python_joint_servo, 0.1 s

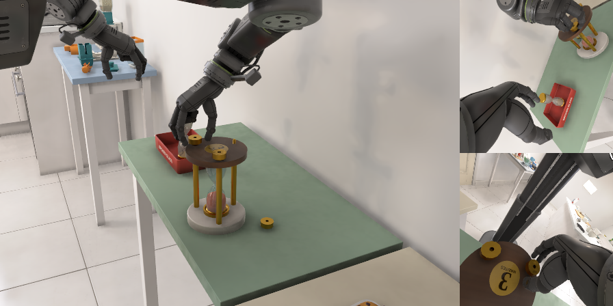R joints 80 22 -110 80 123 -73 -109, 420 -55 176, 0 0 -100, -91 41 0, 35, tips 13 15 104, 20 63 106, 5 63 105, -8 34 56, -18 33 50. L joints 67 69 -93 133 30 -55 36, 437 208 244, 20 24 -95, -77 64 0, 50, tips 13 -7 105, 20 -71 106, 5 -70 105, -8 -34 56, -18 -32 50. Torso joints 930. Base. Camera -127 -685 533, 65 63 -42, 70 -71 1
right.servo_j([1.390, 0.385, -1.914, 1.397, 2.140, -1.279, -1.906])
right.gripper.move(0.035)
right.move_thumb(0.013, 0.015, 0.104)
right.move_index(0.020, 0.063, 0.106)
right.move_middle(0.005, 0.063, 0.105)
right.move_ring(-0.008, 0.034, 0.056)
right.move_little(-0.018, 0.033, 0.050)
left.servo_j([1.172, 1.206, -1.619, 2.328, 0.521, -0.966, 0.630])
left.gripper.move(0.050)
left.move_thumb(0.013, -0.007, 0.105)
left.move_index(0.020, -0.071, 0.106)
left.move_middle(0.005, -0.070, 0.105)
left.move_ring(-0.008, -0.034, 0.056)
left.move_little(-0.018, -0.032, 0.050)
torso.move(0.930)
base.move(0.000, 0.000, 0.000)

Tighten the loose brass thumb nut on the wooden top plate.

right.servo_j([1.390, 0.385, -1.915, 1.399, 2.138, -1.278, -1.904])
right.gripper.move(0.033)
right.move_thumb(0.013, 0.017, 0.104)
right.move_index(0.020, 0.061, 0.106)
right.move_middle(0.005, 0.062, 0.105)
right.move_ring(-0.008, 0.034, 0.055)
left.gripper.move(0.051)
left.move_thumb(0.013, -0.008, 0.105)
left.move_index(0.020, -0.070, 0.105)
